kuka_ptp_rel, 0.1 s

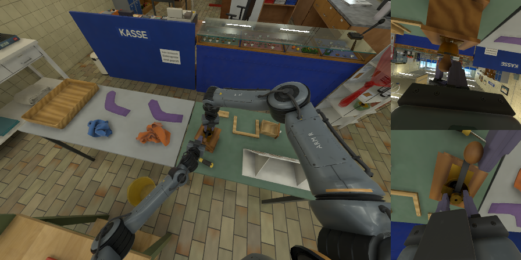R joints 92 28 -126 66 -59 16 -30, 590 -293 175, -1 0 -100, 31 95 0, 35. L joints 38 4 -78 75 7 -29 44, 543 -213 183, 65 -63 -42, 69 72 0, 0. Torso joints 578. Base. Camera 222 -29 876, 48 -22 -85, -42 -91 0

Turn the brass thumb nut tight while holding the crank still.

R: PTP_REL {A1 -0.19, A2 -0.10, A3 0.28, A4 -0.24, A5 -0.24, A6 -0.13, A7 -12.36}
L: PTP_REL {A1 0.00, A2 0.03, A3 -0.01, A4 -0.05, A5 0.00, A6 0.07, A7 0.00}
L: GRIP(0.4)
